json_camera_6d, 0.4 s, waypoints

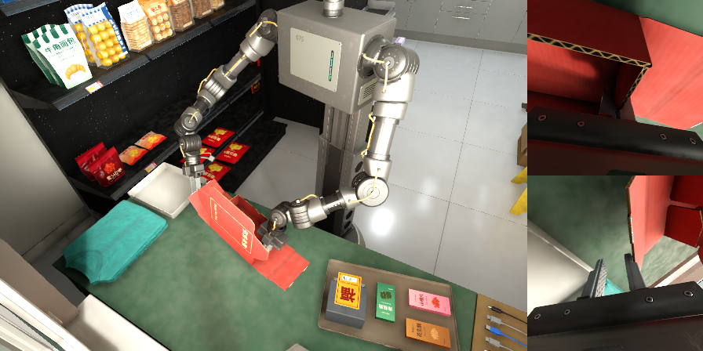R -293 67 1365, 7 98 20, 65 11 -75, 30. L 7 294 1221, -29 76 58, 73 56 -38, 3. Base. Camera 1073, -6 -72 -69
{"right": {"position": [-0.293, 0.067, 1.365], "rotation": [0.757, -0.183, 0.628, 0.650, 0.109, -0.752], "gripper": 0.030}, "left": {"position": [0.007, 0.294, 1.221], "rotation": [0.615, -0.312, 0.724, 0.733, 0.564, -0.380], "gripper": 0.003}, "base": [0.000, 0.000, 0.000]}

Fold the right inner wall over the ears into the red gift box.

{"right": {"position": [-0.255, 0.081, 1.326], "rotation": [0.730, -0.191, 0.657, 0.684, 0.192, -0.704], "gripper": 0.030}, "left": {"position": [0.004, 0.297, 1.227], "rotation": [0.657, -0.286, 0.698, 0.736, 0.443, -0.512], "gripper": 0.000}, "base": [0.000, 0.000, 0.000]}
